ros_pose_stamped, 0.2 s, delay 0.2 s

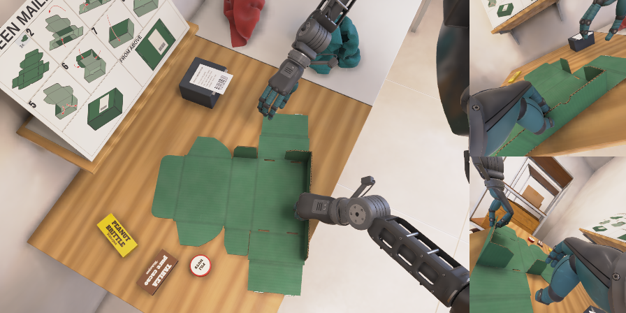R 385 -77 113, 22 40 -89, 41 79 46, 58, tips 15 10 125, 21 84 126, 4 83 126, -12 84 122. L 259 183 62, 6 -14 -99, -100 7 -7, 0, tips 15 -39 124, 21 -51 126, 4 -50 125, -12 -47 121. Base. Camera 346 551 1138, 11 -41 -91, -98 -18 -4
right_pose: {position: {x: 0.3845, y: -0.0768, z: 0.1127}, orientation: {x: 0.230, y: 0.944, z: 0.227, w: 0.063}}
right_gripper: {position: 0.0580}
right_thumb: {thumb_x: 0.0148, thumb_y: 0.0104, thumb_z: 0.1248}
right_index: {index_x: 0.0210, index_y: 0.0836, index_z: 0.1257}
right_middle: {middle_x: 0.0041, middle_y: 0.0833, middle_z: 0.1256}
right_ring: {ring_x: -0.0125, ring_y: 0.0840, ring_z: 0.1218}
left_pose: {position: {x: 0.2588, y: 0.1829, z: 0.0621}, orientation: {x: 0.679, y: -0.730, z: 0.071, w: 0.026}}
left_gripper: {position: 0.0000}
left_thumb: {thumb_x: 0.0151, thumb_y: -0.0389, thumb_z: 0.1236}
left_index: {index_x: 0.0205, index_y: -0.0513, index_z: 0.1259}
left_middle: {middle_x: 0.0043, middle_y: -0.0501, middle_z: 0.1251}
left_ring: {ring_x: -0.0124, ring_y: -0.0475, ring_z: 0.1211}
base: {forward: 0.0000, left: 0.0000, turn_left: 0.000}

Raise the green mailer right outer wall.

right_pose: {position: {x: 0.3856, y: -0.1249, z: 0.0623}, orientation: {x: 0.226, y: 0.929, z: 0.282, w: 0.074}}
right_gripper: {position: 0.0581}
right_thumb: {thumb_x: 0.0148, thumb_y: 0.0103, thumb_z: 0.1248}
right_index: {index_x: 0.0209, index_y: 0.0838, index_z: 0.1257}
right_ring: {ring_x: -0.0124, ring_y: 0.0835, ring_z: 0.1217}
left_pose: {position: {x: 0.2598, y: 0.1840, z: 0.0760}, orientation: {x: 0.678, y: -0.727, z: 0.098, w: 0.047}}
left_thumb: {thumb_x: 0.0161, thumb_y: -0.0699, thumb_z: 0.1076}
left_index: {index_x: 0.0185, index_y: -0.0263, index_z: 0.1129}
left_middle: {middle_x: 0.0046, middle_y: -0.0454, middle_z: 0.1229}
left_ring: {ring_x: -0.0114, ring_y: -0.0444, ring_z: 0.1200}
base: {forward: -0.0001, left: 0.0001, turn_left: 0.000}
